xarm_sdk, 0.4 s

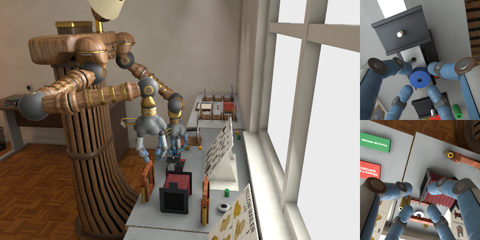R 458 -581 321, 0 0 -100, 46 89 0, 44, tips 0 -32 179, 32 0 179, 0 32 179, -32 0 179. L 473 -100 104, 0 0 -100, -90 -43 0, 45, tips 0 32 179, 32 0 178, 0 -33 179, -33 0 178. Base. Camera 728 -1551 835, -14 93 -34, 99 14 -2
right.set_servo_cartesian([457.7, -581.3, 320.5, -180.0, 0.3, 152.8])
right.set_gripper_position(193)
right.move_thumb(0.0, -32.1, 179.0)
right.move_index(31.9, 0.0, 178.8)
right.move_middle(0.0, 32.0, 178.8)
right.move_ring(-32.0, 0.0, 178.6)
left.set_servo_cartesian([473.0, -99.7, 103.8, 179.7, 0.1, -64.3])
left.set_gripper_position(197)
left.move_thumb(0.0, 32.4, 178.6)
left.move_index(32.1, 0.0, 178.3)
left.move_middle(-0.3, -32.5, 178.9)
left.move_ring(-32.5, 0.1, 178.3)
base.move(0.0, 0.0, 0.0)

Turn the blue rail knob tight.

right.set_servo_cartesian([457.5, -581.1, 320.4, -180.0, 0.3, 152.8])
right.move_index(32.6, 0.0, 178.7)
right.move_middle(0.0, 31.9, 178.7)
right.move_ring(-32.7, 0.0, 178.6)
left.set_servo_cartesian([472.8, -99.9, 102.2, 180.3, -0.1, -30.8])
left.set_gripper_position(75)
left.move_thumb(0.0, 19.5, 178.7)
left.move_index(20.7, 0.0, 178.4)
left.move_middle(-0.3, -19.8, 179.0)
left.move_ring(-21.0, 0.1, 178.3)
base.move(-0.1, 0.0, 0.0)
